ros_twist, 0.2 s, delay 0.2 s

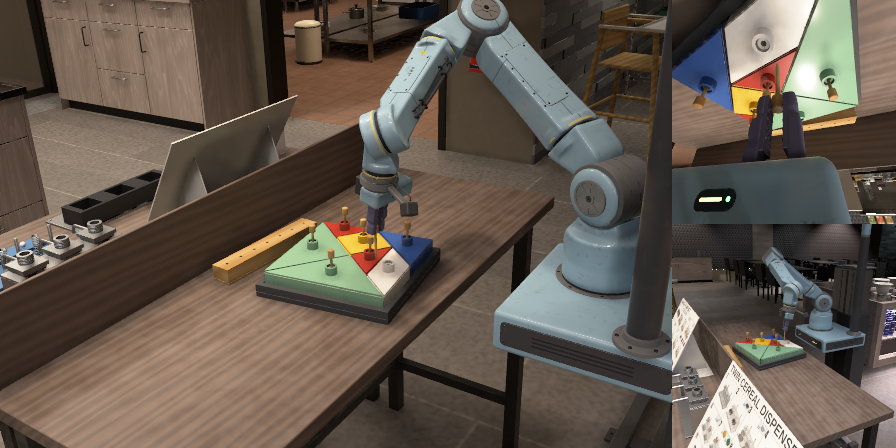R 428 210 944, 16 -2 -99, 15 99 0, 11. Base. Camera -274 1289 1530, 54 -74 -41, -82 -57 -4

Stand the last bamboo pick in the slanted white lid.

twist: {linear: {x: -0.007, y: 0.000, z: -0.001}, angular: {x: 0.00, y: 0.00, z: 0.00}}
gripper: {position: 0.000}
cmd_vel: {linear: {x: 0.000, y: 0.000}, angular: {z: 0.00}}
